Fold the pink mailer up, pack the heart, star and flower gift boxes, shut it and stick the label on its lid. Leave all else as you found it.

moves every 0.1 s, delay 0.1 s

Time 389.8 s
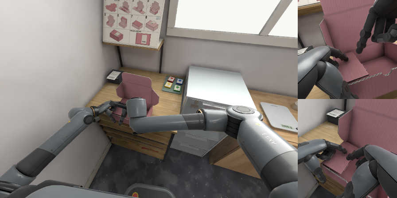C547 R464627339453588493513515598071t517487622i529605624m506544575r487540567e573577297 L451641354551585512471530409071t517513622i529395623m506456575r487460567e390600242

hold
hold
hold
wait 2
Li500501500m500501501
hold
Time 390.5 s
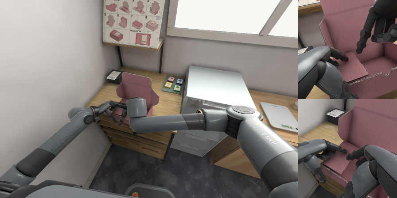C547 R464627339453588493513515598071t517487622i529605624m506544575r487540567e573577297 L451641354551585512471530409071t517513622i529394624m506456575r487460567e390600242

hold
Lm500500502
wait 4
Li500501500
Li500502500
R497506502500501500500 Li499504501
R493514506500502500500 Li499505502
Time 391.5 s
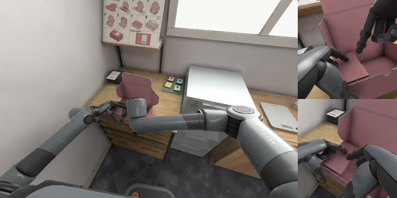C547 R464628339453588493514515598071t517487622i529605624m506544575r487540567e572578297 L451641354551585512471530409070t517513622i529396623m506457574r487460567e390600242

R490520508500503500500 Li499506502
R491522508500503500500 Li499507502
R494519506500502500500
R498516503 L500505499i499505501
R499511501 L493501501498501500500
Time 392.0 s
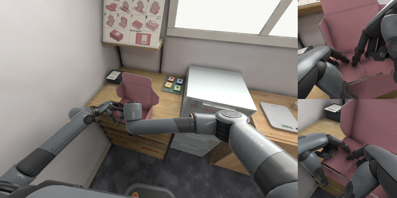C547 R460638342453588495518515597071t517487622i529605624m506544575r487540567e566583296 L451641353551585512471530409066t517513622i528404626m506456575r487460567e390601242

R500506500 L481492505497503500500i500495499m500500502
L468488512496502502500i501491498
L460492519494498503500i501492498m500500499
L469503524490495504500i500496499
L492514527485495505500
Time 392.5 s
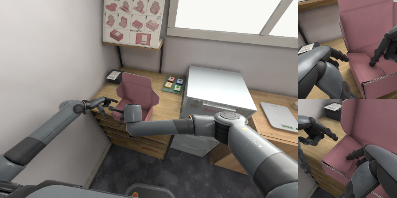C547 R460639342453588495518515597071t517487622i529606624m506544575r487540567e566584296 L437638359548588504470521407070t517513622i529396624m506456576r487460567e385594247

Ri500499500 L510520527484495506500i500499500
L518520523487495505500
R500506503e499498501 L519515514491497503500
R500514508 L518508504
R499518512 L514503499
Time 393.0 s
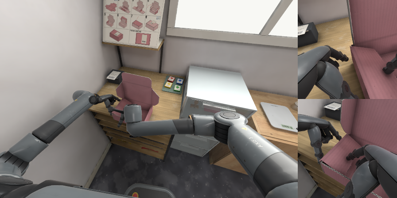C547 R460642344453588495518515597071t517487622i529605624m506544575r487540567e565584296 L444648369542590486476496403071t517513622i529395624m506457575r487460567e391596267

R496518513 L507501499
R492515512 Lt501500500
R488510511 L501501499500500500500
R486505508
R486499506
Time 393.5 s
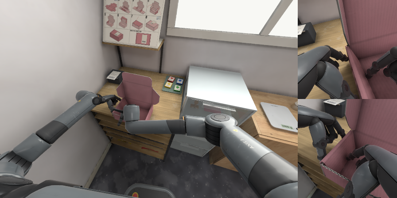C547 R457648350453588495518515597070t517487622i529604624m506544575r487540567e559586295 L445648369542590487476497403071t516513622i529395624m506457575r487460567e392596267

R485496505500500501500e485495503 Lt503500500
R483494505i500502499
R483494503 Lt506501500
R489495501i500502499
Ri500501500 L505501498t506501500i500501500
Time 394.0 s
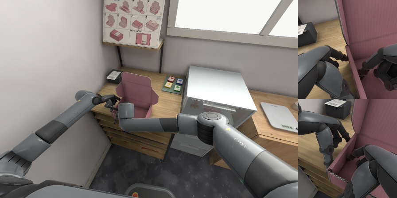C547 R451647352453588496521516597069t517487622i529601624m506544575r487540567e552584296 L444648369541590487476497403071t514513621i529394624m506457575r487460567e392596267

Ri500499500
Ri500498501 Lt507500500
Ri500498501
R494499500i500498501 L506501497t507498501
R492501500 L509501496i500497499
